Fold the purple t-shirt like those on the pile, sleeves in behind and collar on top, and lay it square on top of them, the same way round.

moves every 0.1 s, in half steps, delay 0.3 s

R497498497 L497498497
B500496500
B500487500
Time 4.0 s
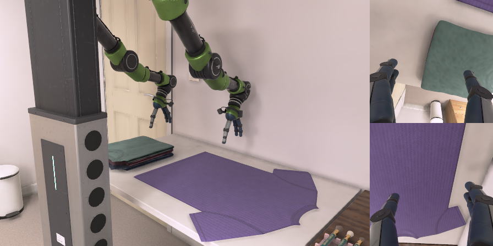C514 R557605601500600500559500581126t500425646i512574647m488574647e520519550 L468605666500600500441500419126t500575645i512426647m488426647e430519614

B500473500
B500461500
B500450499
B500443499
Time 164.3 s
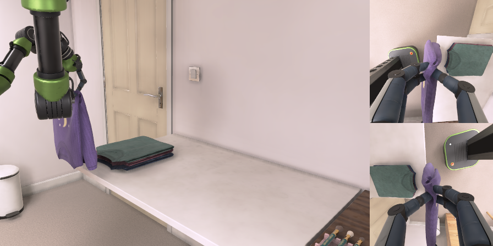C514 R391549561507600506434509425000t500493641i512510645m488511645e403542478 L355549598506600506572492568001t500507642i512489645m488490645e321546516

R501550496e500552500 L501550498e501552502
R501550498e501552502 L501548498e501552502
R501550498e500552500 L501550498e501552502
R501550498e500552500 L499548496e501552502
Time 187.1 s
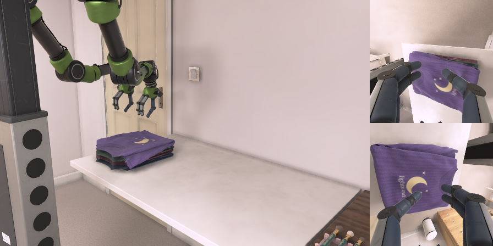C514 R450587643475593473445463425039t500471646i512528646m488527647e444527560 L413587678475593473570537561040t500529646i512472647m488472647e372530609

hold
hold
hold
hold
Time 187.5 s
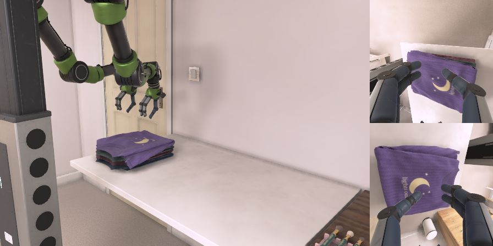C514 R453588644474593473446463425039t500471646i512528646m488527647e444527559 L416588679474593473570538561040t500529646i512472647m488472647e372531609

hold
hold
hold
hold
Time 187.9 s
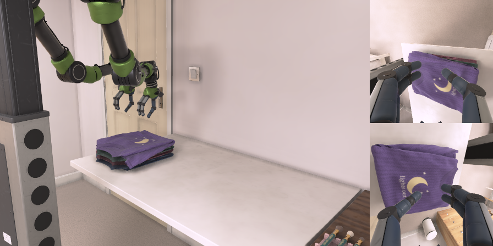C514 R451588643475593473446463425039t500471646i512528646m488527647e444527559 L414588679475593473570537561040t500529646i512472647m488472647e372531609

R502498477507512494500 L497496490499504498500
R505500459512522490500 L500498485498510494500
R509502443517532487500 L503498480498514492500
R510502439520534488500 L504498478498514492500
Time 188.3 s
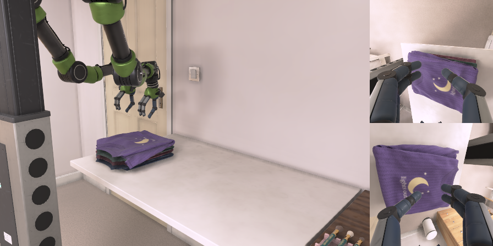C514 R452588643475593473445463425039t500471646i512528646m488527647e444527559 L414588679475593473570537561040t500529646i512472647m488472647e372531609

R510502439520534488500 L504498476498514492500
R508504441518534489500 L504498476498516492500
R507502444518534491500 L504500476498516492500
R507504444519536493500 L504500476498516492500
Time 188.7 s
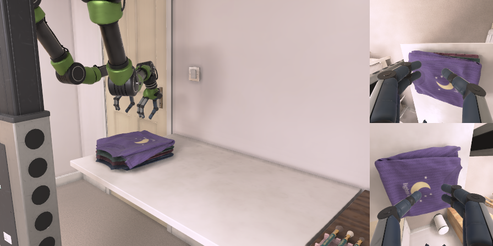C514 R453588635478597487430475433039t500471646i512528646m488527647e442536547 L415588676476593473576535555040t500529646i512472647m488472647e371532607

R505504445519534493500 L506500476497516490500
R505506445517534493500 L506500476497516490500
R504506447517534495500 L505500474498516492500
R502506448518534497500t500501500i500499500m500499500 L507500473498516492500
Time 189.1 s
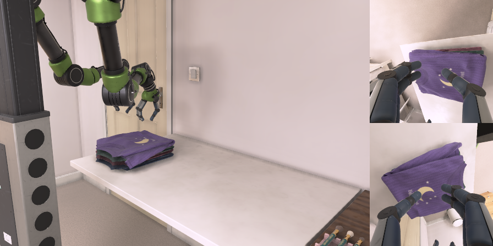C514 R454589628481598500418484444039t500471646i512528646m488527647e440543532 L415588673478594474581533548040t500529646i512472647m488472647e369534604

R500506450518534497500 L507500473498518492500
R498506451516534498500 L507500473500518492500t500501500i500499500m500499500
R499508452514534498500 L506502471498518492500
R498508455514534498500 L508500469498518492500
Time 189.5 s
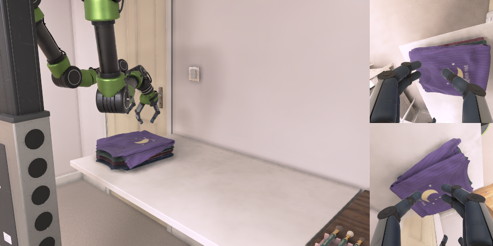C514 R455590619486598513408492461039t500471646i512527646m488527647e438546519 L416588669480595475587529540040t500529646i512472647m488472647e368536602

R496508455515534500500 L508500469497518490500
R494508458515534500500 L508502469497518490500
R490508459515534500500 L508502471498518492500
R489508462515534500500t500501500i500499500m500499500 L508500471498518492500
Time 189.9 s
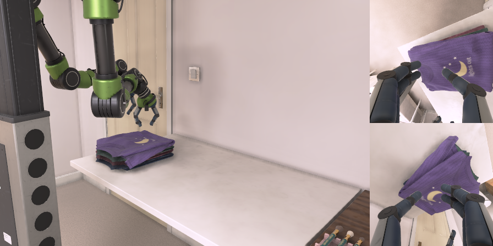C514 R455591611492596526402497482038t500472646i512527646m488527647e436548508 L418589664482595476593525528041t500530646i512472647m488472647e367538599

R487508462513534501500 L510500468498520492500
R488508464513534501500 L509502466500520492500
R485510463513536502500 L510502464499522490500
R485510463515536502500t500501500 L510502462499522490500
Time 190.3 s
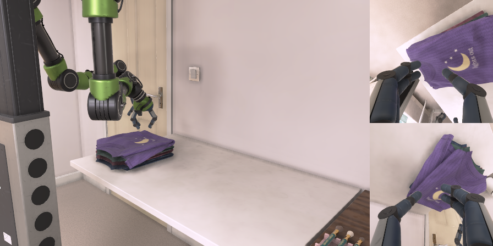C514 R453593604498593535400497502037t500472646i512526646m488526647e436548500 L419589659484596477596520518041t500530646i512471647m488472647e366539596

R483510463518536503500 L511502459497524490500
R483510463518536503500 L513502459497524490500
R483512463518536505500 L515502458499524490500
R484514465518536505500t500501500m500499500 L517502456499524490500
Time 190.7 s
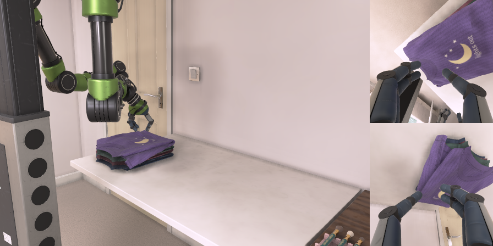C514 R451594599506590543403496522036t500473646i512526646m488526647e436548493 L421590653486597478599515505041t500530646i512471647m488472647e364541593

R484514465519534507500i500499500 L516504454499526490500
R482514466519534509500 L518504453499526490500
R482514466519534509500 L518504453500526492500
R482514466520534511500i500499500m500499500 L515504452498526492500m500499500
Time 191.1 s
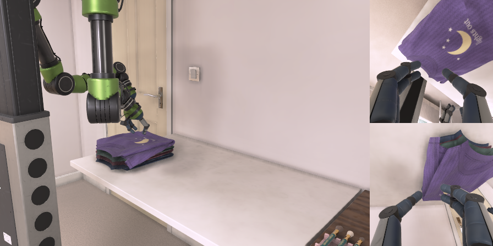C514 R449596594512586550409490539035t500474646i512526646m488526647e438547487 L423590647488597479599510493041t500530646i512471647m488472647e363542590

R482516468520534511500 L516504454498526492500
R482516468518532513500 L516504454499524490500
R482516472519532515500 L517504456500524492500
R482514472517530516500i500499500 L516506454500522492500
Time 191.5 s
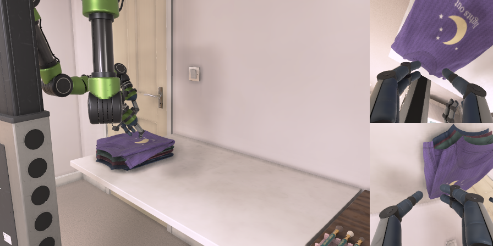C514 R446598588519581556419481555033t500475646i512525646m488525647e440547483 L426591640490598480597505477041t500530646i512471647m488471647e363543586

R482514474518530518500 L517506456500522492500
R483514476518528518500 L515506458498522492500
R483516478516528518500 L516506460498520494500
R484514480514528519500 L514506463499518496500
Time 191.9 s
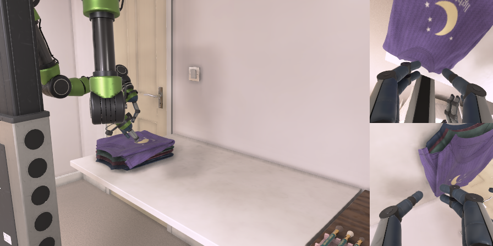C514 R443601583525575561435466568033t500475646i512524646m488524647e442546479 L430592631493598481593500462042t500530646i512471647m488471647e362544583

R484514482512528521500 L513506465499516496500
R485514483512526521500t500501500m500499500 L512506468499514496500t500501500i500499500
R485516485512526521500 L510506470499514496500
R484516486510526520500 L510508470499512496500
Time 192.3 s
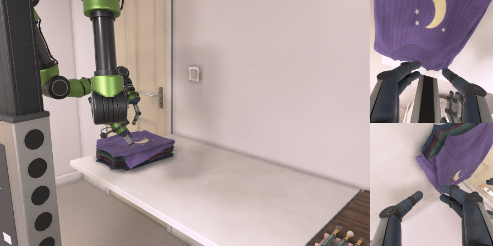C514 R440604580527572564451453574032t500475646i512524646m488524647e444545476 L432593625494598482587497452042t500530646i512471647m488471647e362545581

R484516486510528520500 L508510471499512498500
R484514488509528518500 L509510473499510498500
R482516488509528518500 L509512473499510498500
R482516488509528516500i500499500 L509512474499510498500
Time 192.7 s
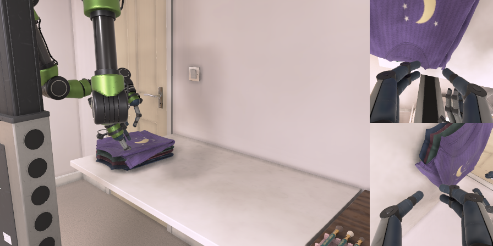C514 R438607577529571564469443576031t500475646i512524646m488523647e445544475 L434595620494598482583495445043t500531646i512471647m488471647e362545579

R482516488509530516500 L507514475499510498500
R483516490509530516500 L508514477499510498500
R483516492509530516500 L507514475499510498500
R483516492506530515500 L508514477499508498500
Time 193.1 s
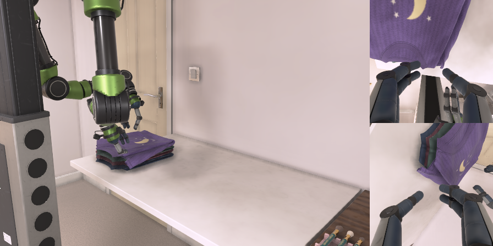C514 R435610576533570563488437577031t500475646i512523646m488523647e446544475 L436597616494598482580494440043t500531646i512471647m488471647e362545578

R484516494508530514500 L508516477499508498500
R484518494508532512500 L507518479499508498500
R484518496508532512500 L507518479499508498500
R482518497508532512500 L507518481499506498500
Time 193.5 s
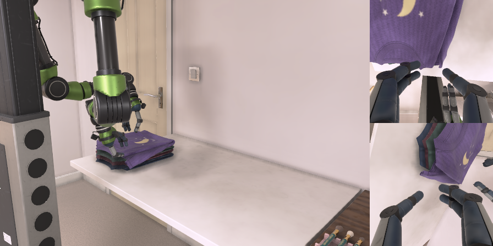C514 R433612574538570560508433574031t500475646i512523646m488523647e446545476 L438599612494598482576493436043t500531646i512471647m488471647e362545577

R483518499508530512500 L505518482499504498500
R481518499508530512500 L505518482499504498500
R482518501507530510500 L506520484
R484518501507530509500 L504518486
